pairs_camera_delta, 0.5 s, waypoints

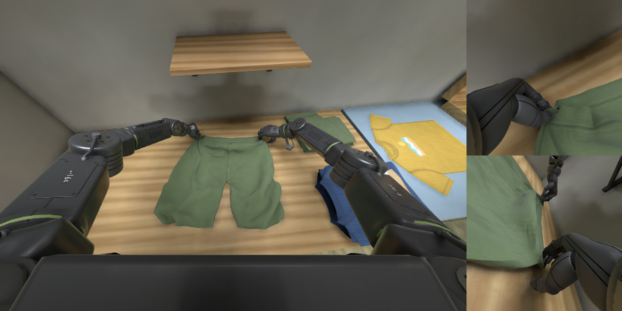R 166 -81 811, -12 33 94, -92 -40 3, 37, tips 12 14 104, 18 64 105, 3 64 105, -11 63 102, -23 66 92. L -180 -99 821, 38 55 74, 4 79 -61, 0, tips 15 -32 105, 18 -42 106, 3 -39 104, -10 -38 102, -23 -40 91. Base. Head 0 55. Camera 642, 0 -57 -82

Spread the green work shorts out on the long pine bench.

R: position x=+6 y=+1 z=-3 grip=-1 thumb thumb_x=+0 thumb_y=+0 thumb_z=+0 index index_x=+0 index_y=-1 index_z=+0 middle middle_x=+0 middle_y=+0 middle_z=+0 ring ring_x=+0 ring_y=+1 ring_z=+0 little little_x=+0 little_y=+1 little_z=+1 | L: position x=+0 y=+0 z=+0 thumb thumb_x=+2 thumb_y=-28 thumb_z=-14 index index_x=-3 index_y=+18 index_z=-8 middle middle_x=+1 middle_y=+5 middle_z=-3 ring ring_x=+0 ring_y=+0 ring_z=+0 | base forward=+0 left=+0 turn_left=+0.0
